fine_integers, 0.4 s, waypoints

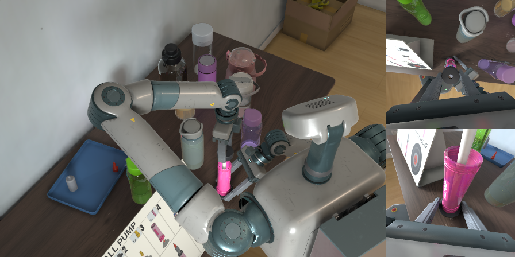R 408 12 767, 16 70 -69, 98 -22 0, 70. L 407 13 983, 0 0 -100, 64 -77 0, 53. Base. Camera -386 584 2245, 56 -32 -76, -53 -85 -3
40763,1163,76696,-19577,-15722,-8340,7012,40719,1317,98307,-29492,-10692,-9,5305,0,0,0

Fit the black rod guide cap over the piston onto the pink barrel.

40693,1127,76524,-19598,-15770,-8271,6028,40828,1351,97000,-29481,-10703,-8,4306,-2,-5,-2
